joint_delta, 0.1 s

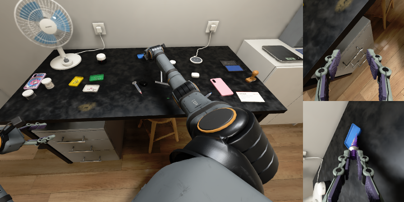R joints 41 41 49 23 -39 75, 696 -663 823, 73 -43 -53, -62 -8 -78, 12. L joints 34 -6 81 34 -95 95, 621 33 794, 23 -64 -74, -95 1 -30, 56. Torso joints 562. Camera 108 -61 1295, 45 -50 -74, -74 -67 0

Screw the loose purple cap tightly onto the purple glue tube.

R405534620509466575497 L500500501500500500500
